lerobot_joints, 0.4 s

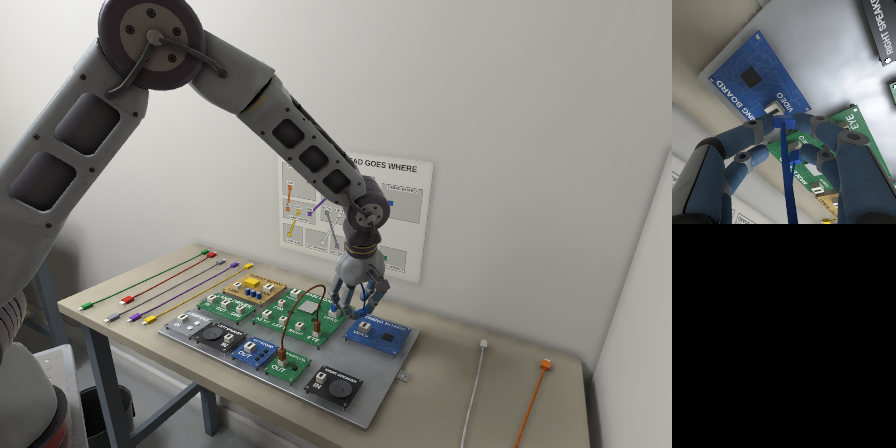R joints 12 33 101 19 40 163, 894 -70 92, 16 18 -97, -98 17 -13, 13, tips 18 -14 145, 18 15 145, -18 24 146, -18 -25 146. Torso joints 355. Base. Camera 435 -581 531, 57 74 -35, 80 -60 3
{"j1.pos": 11.9, "j2.pos": 33.3, "j3.pos": 100.7, "j4.pos": 19.2, "j5.pos": 40.4, "j6.pos": 162.8, "grip.pos": 10, "thumb_x.pos": 18.2, "thumb_y.pos": -14.1, "thumb_z.pos": 144.9, "index_x.pos": 18.4, "index_y.pos": 14.7, "index_z.pos": 145.5, "middle_x.pos": -18.4, "middle_y.pos": 24.1, "middle_z.pos": 146.2, "ring_x.pos": -18.4, "ring_y.pos": -24.6, "ring_z.pos": 146.2, "t1.pos": 355.5, "forward.pos": 0.0, "left.pos": 0.0, "turn_left.pos": 0.0}

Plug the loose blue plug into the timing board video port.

{"j1.pos": 4.8, "j2.pos": 36.0, "j3.pos": 95.9, "j4.pos": -7.7, "j5.pos": 41.3, "j6.pos": 160.4, "grip.pos": 0, "thumb_x.pos": 18.3, "thumb_y.pos": 20.5, "thumb_z.pos": 123.1, "index_x.pos": 18.4, "index_y.pos": -32.8, "index_z.pos": 109.0, "middle_x.pos": -18.4, "middle_y.pos": 24.2, "middle_z.pos": 146.2, "ring_x.pos": -18.4, "ring_y.pos": -23.9, "ring_z.pos": 146.2, "t1.pos": 355.5, "forward.pos": 0.0, "left.pos": 0.0, "turn_left.pos": 0.0}
